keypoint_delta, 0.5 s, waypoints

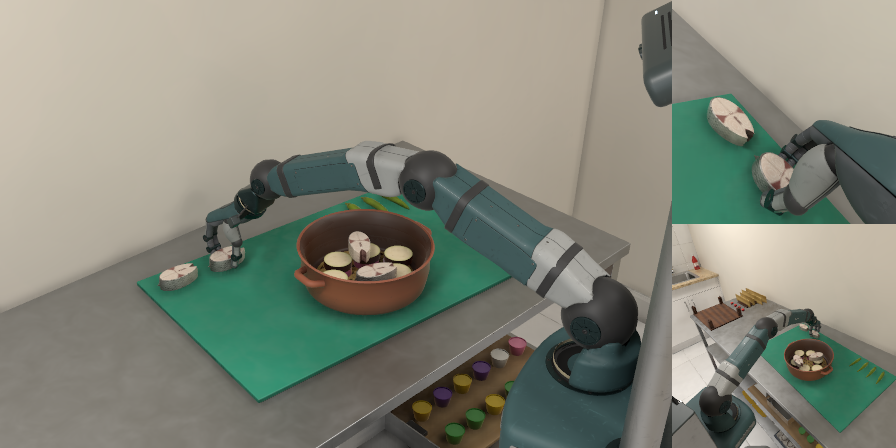R -229 1048 1606, -5 100 -6, -75 0 67, 38, tips 15 15 125, 21 69 126, 4 68 126. Base. Camera 1080, 0 52 86, 100 0 0

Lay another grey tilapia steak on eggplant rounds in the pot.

R547428492487501510510501492t500509499i500495499m500498499 B500500500
